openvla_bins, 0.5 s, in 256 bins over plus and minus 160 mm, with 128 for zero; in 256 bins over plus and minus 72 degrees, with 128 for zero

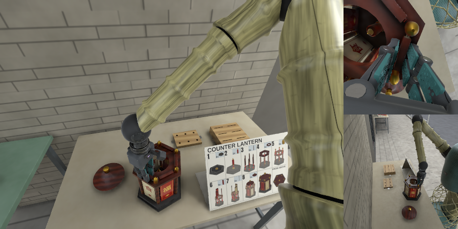R -101 224 581, 1 80 60, -50 52 -69, 18. Base. Head -15 37. Camera 763, 0 -79 -61

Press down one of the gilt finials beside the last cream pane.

128 129 128 128 128 128 58 128 128 128 128 128
